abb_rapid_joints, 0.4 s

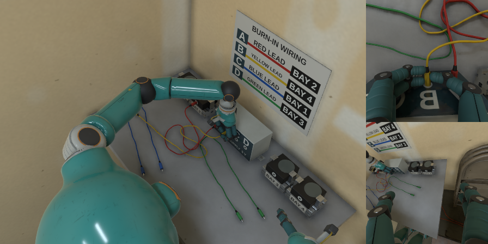R joints 99 134 -68 139 -57 46 -70, 358 -314 301, 63 38 -68, 25 -93 -28, 126, tips 0 -75 146, 12 74 147, -12 74 147. L joints 81 48 -58 79 79 -95 -50, 557 198 51, 0 2 -100, 9 100 2, 7, tips 0 13 129, 12 -10 130, -12 -11 130. Torso joints 467. Base. Camera -119 -468 1148, 40 55 -74, 81 -59 0
T_ROB_R: MoveAbsJ [98.6,134.5,-67.9,138.8,-57.1,46.3,-70.2], vmax, fine, tool0;
T_ROB_R: g_MoveTo 126.1;
T_ROB_R: Set_thumb [0.0,-75.0,145.6];
T_ROB_R: Set_index [11.5,73.8,146.7];
T_ROB_R: Set_middle [-11.5,73.8,146.7];
T_ROB_L: MoveAbsJ [81.3,48.2,-58.4,78.7,79.3,-94.8,-49.9], vmax, fine, tool0;
T_ROB_L: g_MoveTo 6.5;
T_ROB_L: Set_thumb [0.0,13.3,128.9];
T_ROB_L: Set_index [11.5,-10.0,129.6];
T_ROB_L: Set_middle [-11.5,-10.8,130.1];
Set_torso [467.2];
Set_base [0.0,0.0,0.0];

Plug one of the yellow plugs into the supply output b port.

T_ROB_R: Set_thumb [0.0,-74.9,145.6];
T_ROB_R: Set_index [11.5,73.6,146.8];
T_ROB_R: Set_middle [-11.5,73.6,146.8];
T_ROB_L: MoveAbsJ [81.3,48.2,-58.4,78.7,79.3,-94.8,-50.0], vmax, fine, tool0;
T_ROB_L: g_MoveTo 18.0;
T_ROB_L: Set_thumb [0.0,18.0,129.3];
T_ROB_L: Set_index [11.5,-17.3,130.9];
T_ROB_L: Set_middle [-11.5,-17.1,130.5];
